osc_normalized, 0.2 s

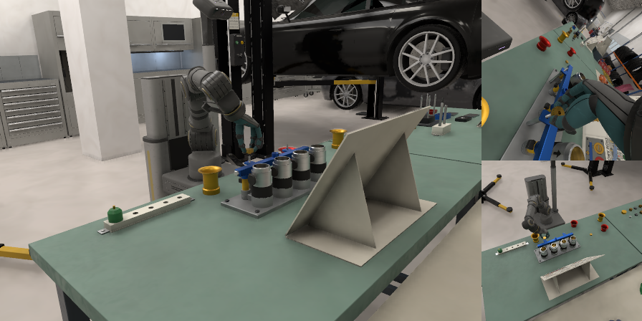R 449 -151 148, 0 0 -100, 17 98 0, 16, tips 11 23 104, 18 50 106, 4 53 106. Base. Camera 1188 -921 419, -68 68 -28, 71 70 -4

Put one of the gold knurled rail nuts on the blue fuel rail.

[0.002, 0.004, -0.016, 0.000, 0.000, 0.000, 0.97, 0.000, 0.000, 0.000, 0.000, 0.000, 0.000, 0.000, 0.000, 0.000, 0.000, 0.000, 0.000]
